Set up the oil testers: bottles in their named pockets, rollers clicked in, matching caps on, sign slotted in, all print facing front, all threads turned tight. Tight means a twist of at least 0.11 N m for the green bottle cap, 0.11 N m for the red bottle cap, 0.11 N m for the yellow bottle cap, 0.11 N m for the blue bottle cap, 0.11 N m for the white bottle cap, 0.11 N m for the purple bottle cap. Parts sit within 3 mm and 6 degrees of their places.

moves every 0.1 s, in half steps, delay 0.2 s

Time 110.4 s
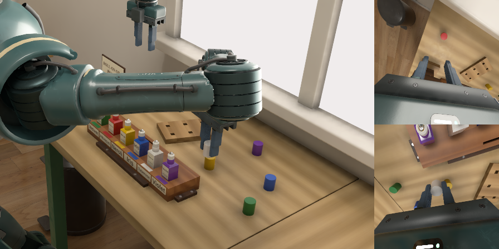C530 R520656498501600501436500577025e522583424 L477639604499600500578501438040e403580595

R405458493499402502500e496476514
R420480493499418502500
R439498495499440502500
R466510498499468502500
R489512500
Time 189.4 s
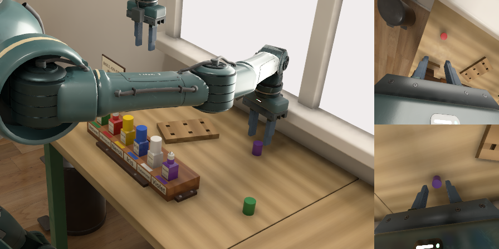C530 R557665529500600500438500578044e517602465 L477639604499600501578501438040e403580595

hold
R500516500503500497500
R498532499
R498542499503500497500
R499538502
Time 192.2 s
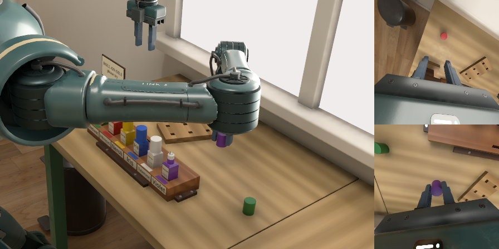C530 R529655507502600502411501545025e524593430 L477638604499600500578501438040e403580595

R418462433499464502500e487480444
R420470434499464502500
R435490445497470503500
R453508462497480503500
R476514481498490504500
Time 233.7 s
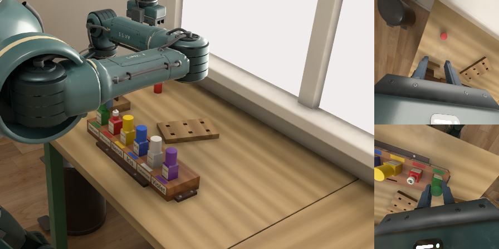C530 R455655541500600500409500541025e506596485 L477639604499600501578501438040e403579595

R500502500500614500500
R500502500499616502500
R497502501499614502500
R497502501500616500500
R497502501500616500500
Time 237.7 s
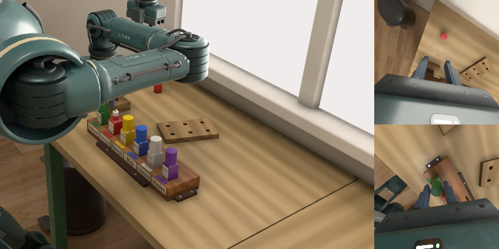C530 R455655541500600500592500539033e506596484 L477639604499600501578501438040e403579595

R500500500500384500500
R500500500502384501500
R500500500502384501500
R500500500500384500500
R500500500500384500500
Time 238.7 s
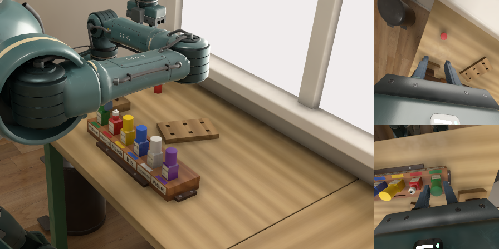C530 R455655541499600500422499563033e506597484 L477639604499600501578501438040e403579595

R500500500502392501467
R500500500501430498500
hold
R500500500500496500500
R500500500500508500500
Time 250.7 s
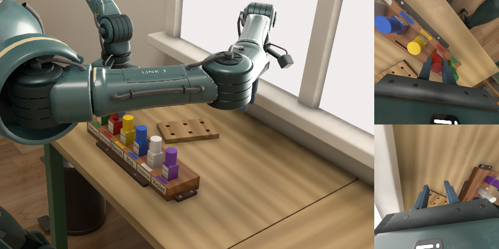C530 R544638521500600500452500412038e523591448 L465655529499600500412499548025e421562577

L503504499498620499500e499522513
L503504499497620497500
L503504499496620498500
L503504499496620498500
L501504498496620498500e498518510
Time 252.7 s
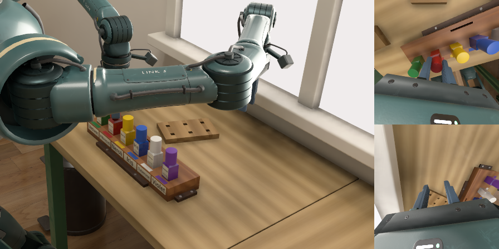C530 R544638521500600500452500412038e523591448 L465655529500600500498500400025e420580586

L498502499500528500500
L500500500500506500500
L500500500500494500500e501492498
L500500500500454500500e502490496
L500498500500412500500
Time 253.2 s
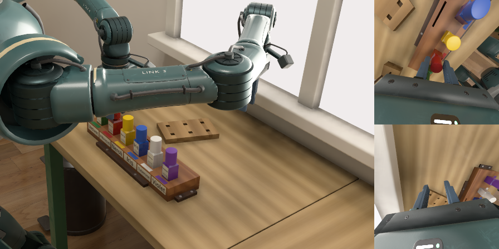C530 R544638521500600500452500412038e523591448 L465656529499600500447499415033e420583586

L500500500500390500500
L502500501500384500500e502490495
L500500500502384501500
L500498500501384503500
L500500500499384502500e499486497
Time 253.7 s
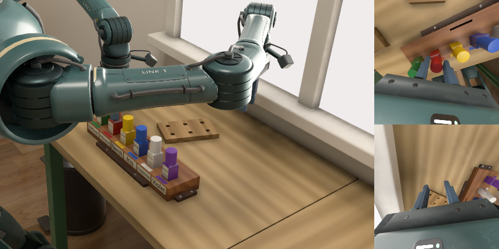C530 R544638521500600500452500412038e523591448 L465656529500600500516500401033e420580586

L500500500500384500500
L500500500500384500500
L500500500502384501500
L500500500502384501500e500482496
L500500500500386500500
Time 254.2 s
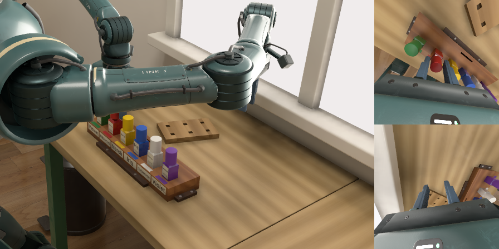C530 R544638521500600500452500412038e523591448 L465656529499600499593501463033e420577585

L500500500500384500500
L500500500500384500500
L500500500502384501500e501480492
L500500500502384501500
L500498500500384500500
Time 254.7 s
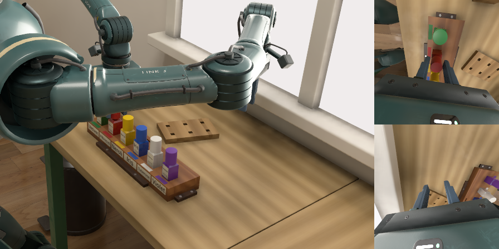C530 R544638521500600500452500412038e523591448 L465655529499600499580501561033e421574584

L500500500500384500500
L500500500500384500500e500476489
L500500500502384501500
L500500500501384503500
L500500500499384502500
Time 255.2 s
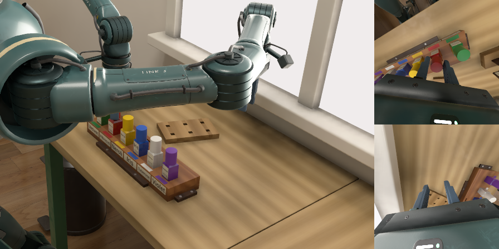C530 R544638521500600500452500412038e523591448 L465655529500600500489500599033e421569581

L500500500500384500500
L500498500502394501467e500472485
L498500499502430501500
L500500500500472500500
hold
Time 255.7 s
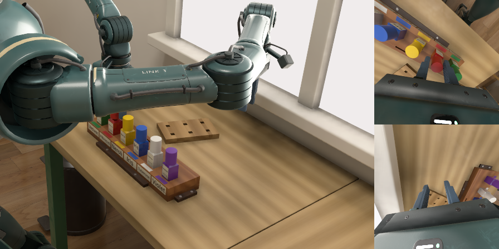C530 R544638521500600500452500412038e523591448 L465655529499600500410499543031e421563578

hold
hold
L500502500500546500500
L500502500500592500500
L500502500498614499500
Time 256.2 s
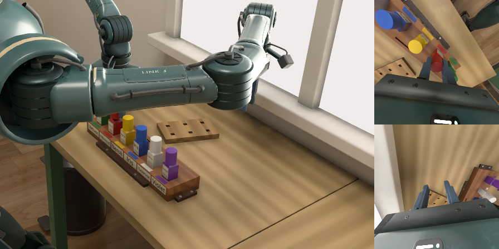C530 R544638521500600500452500412038e523591448 L465655529499600500405499531025e421562577

L500502500498616499500
L501502498498616499500e500520511
L501502498500616500500
L501502498498618499500
L500502500498616499500
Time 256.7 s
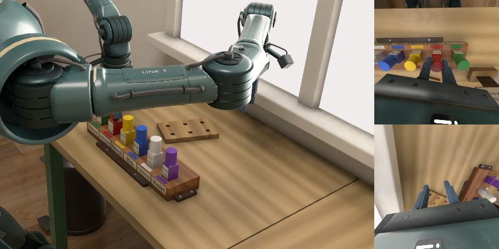C530 R544638521500600500452500412038e523591448 L465655529499600500467500595025e421568581

L500502500498616499500
L501502498498614499500e499514506
L501500498498616499500
L501500498498616499500
L501502498498618499500
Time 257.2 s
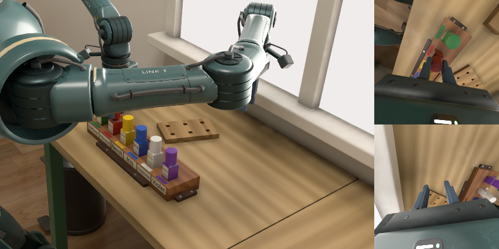C530 R544638521500600500452500412038e523591448 L465655529499600500565500576025e421573583

L501502498498616499500
L501500498498616499500e498512505
L501500498498614499500
L501500498498616499500
L501500498498616499500e498512505
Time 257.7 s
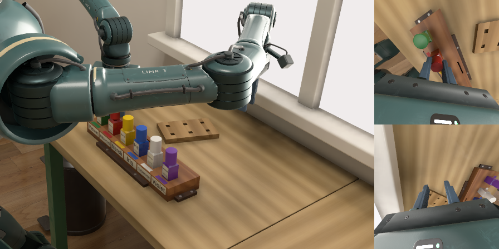C530 R544638521500600500452500412038e523591448 L465656529499600500599501484025e421577585

L501502498497616501500
L501502498497616501500
L501500498498614499500e498510504
L500502500498616499500
L501502498498616499500
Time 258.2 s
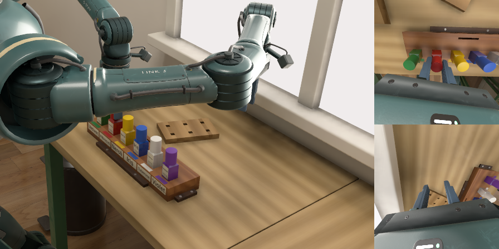C530 R544638521500600500452500412038e523591448 L465656529499600500536501407025e421580586

L501502498498608499510e498508504
L501500498498570499508
L500500500500530500500
hold
L499500502500492500500
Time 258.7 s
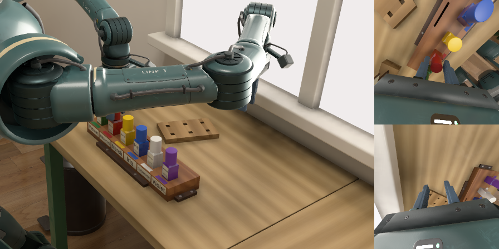C530 R544638521500600500452500412038e523591448 L465656529500600500449500414033e420582586

L499500502499452502500
L500500500499412502500
L500500500502390501500
L500500500502386501500e502486495
L500500500500384500500
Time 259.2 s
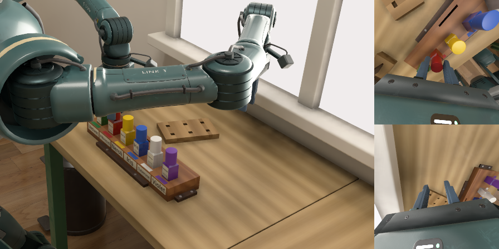C530 R544638521500600500452500412038e523591448 L465656529499600499476499403033e420582586

L500500500500382500500
L500500500500384500500
L500500500502386501500e502484495
L500500500500384500500
L500500500500386500500
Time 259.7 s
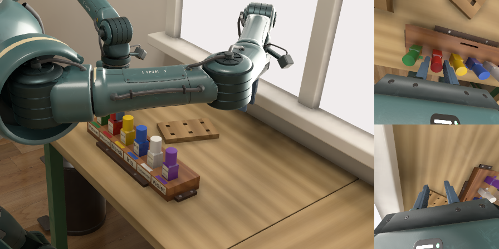C530 R544638521500600500452500412038e523591448 L465656529499600500570500429033e420579586

L500500500500384500500e501486494
L500500500500384500500
L500500500499384502500
L500500500499384502500
L502500501502384501500e504480491
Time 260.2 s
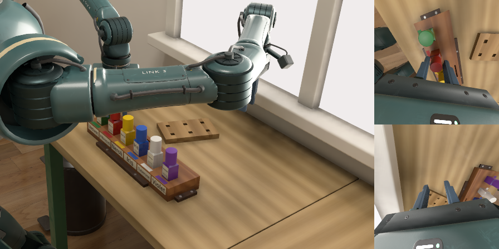C530 R544638521500600500452500412038e523591448 L465656529500600500597500524033e420575584

L501500498502386501500
L500500500502386501500
L500500500500386500500
L500500500500382500500e500478489
L498500499500384500500
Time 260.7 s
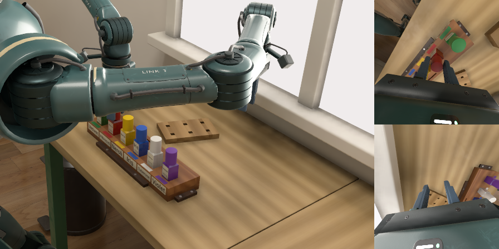C530 R544638521500600500452500412038e523591448 L465656529499600500530500595033e421572582

L500500500502384501500
L500500500501386503500
L500500500499384502500
L500500500500390500467e499474487
L500500500500430500500
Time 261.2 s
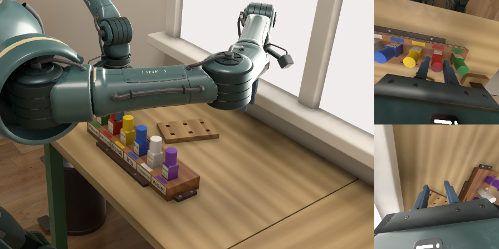C530 R544638521500600500452500412038e523591448 L465656529499600500434500575033e422567580

L500500500502472501500
hold
L500500500500508500500
L500500500498546499500
L500500500498588499500
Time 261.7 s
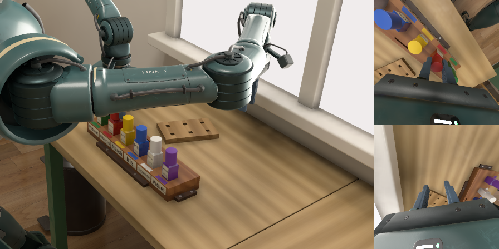C530 R544638521500600500452500412038e523591448 L465656529499600500405499531025e422563577

L501500498498610499500
L501500498500614500500
L501500498498616499500e498516510
L500500500498614499500
L500500500498614499500
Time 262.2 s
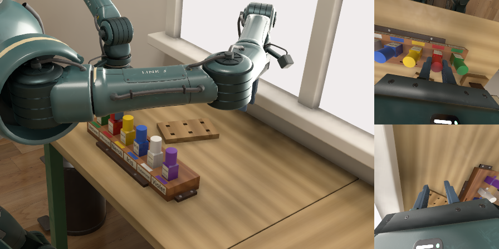C530 R544638521500600500452500412038e523591448 L465656529499600500450499586025e422568580

L501500498498616499500
L501500498498618499500
L501500498498616499500e499514506
L501500498498616499500
L500500500498616499500
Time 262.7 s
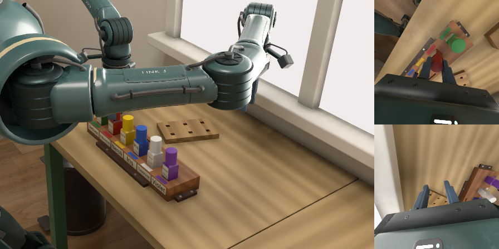C530 R544638521500600500452500412038e523591448 L465656529499600500548500588025e421573583

L500500500496616498500e493514510
L500500500496616498500
L501500498498614499500
L501500498498614499500
L501500498498616499500e498508504
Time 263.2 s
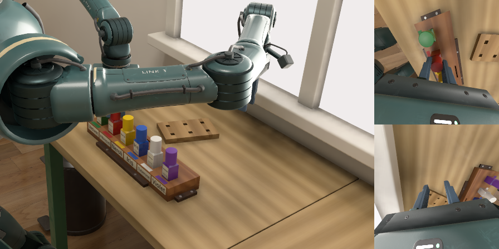C530 R544638521500600500452500412038e523591448 L465656529499600500600501504025e421577585

L501500498498616499500
L501500498498616499500
L501502498498616499500
L501502498498616499500e498508504
L501502498498616499500
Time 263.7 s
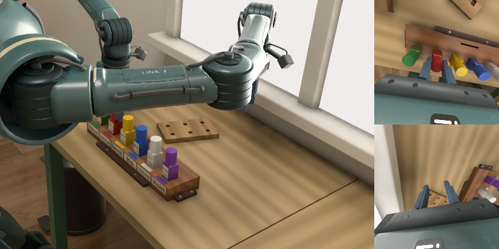C530 R544638521500600500452500412038e523591448 L465656529499600500555501416025e421580585

L501500498498616499500
L500500500498608499510
L500500500498570499508
hold
hold
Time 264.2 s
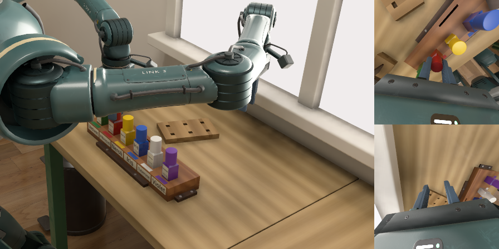C530 R544638521500600500452500412038e523591448 L465656529499600500458500409027e420583586

L500500500500500500500
hold
hold
L498500499500452500500e502490496
L498498499500406500500
L498498499500384500500
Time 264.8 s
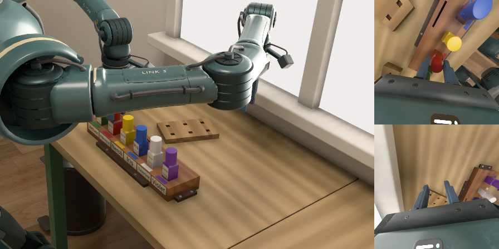C530 R544638521500600500452500412038e523591448 L465656529499600500449499414033e420583586

L500500500499384502500e502490495
L500500500499380502500
L500500500502380501500
L500500500502382501500
L500500500500382500500e500486496
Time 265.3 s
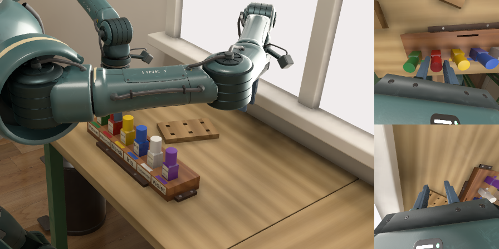C530 R544638521500600500452500412038e523591448 L465656529499600499548500412033e420580586

L500500500500382500500
L500500500500382500500
L500500500500382500500
L500500500500382500500e500484496
L500500500501382503500
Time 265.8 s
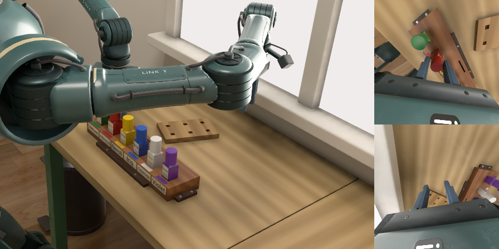C530 R544638521500600500452500412038e523591448 L465656529500600500600500498033e421577585

L500500500501380503500
L500500500500382500500
L500500500500382500500e502482490
L500500500502382501500
L500498500502382501500
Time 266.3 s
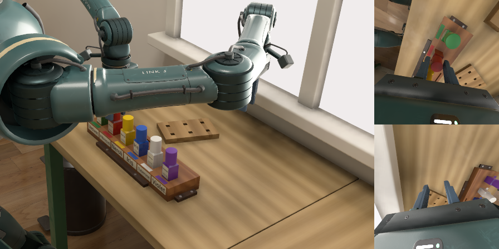C530 R544638521500600500452500412038e523591448 L465656529499600499551501586033e421574583

L500500500502382501500
L500500500500382500500e501476487
L500500500500380500500
L500500500500382500500
L500500500502382501500
